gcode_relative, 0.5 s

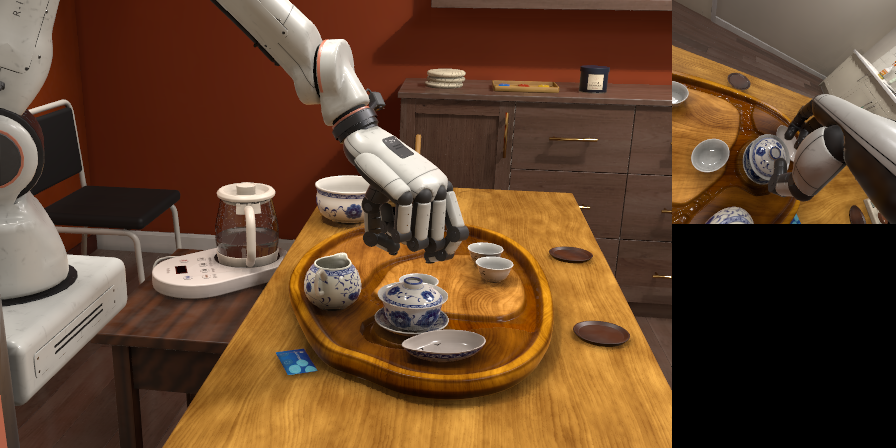R 230 -515 134, 1 -1 -100, -44 -90 0, 23, tips 24 35 155, 24 98 157, 9 62 105, -14 58 92, -31 57 82. Camera -830 -568 517, 94 14 -30, 15 -99 1

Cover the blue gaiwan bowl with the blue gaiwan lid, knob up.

G91 G1 X19.3 Y41.0 Z69.9 A0.0 B0.0 C0.0 S24.9
M100 (index) -1.0 0.0 0.4
M100 (ring) 0.0 -1.0 0.1
M100 (little) -0.5 -1.1 2.0
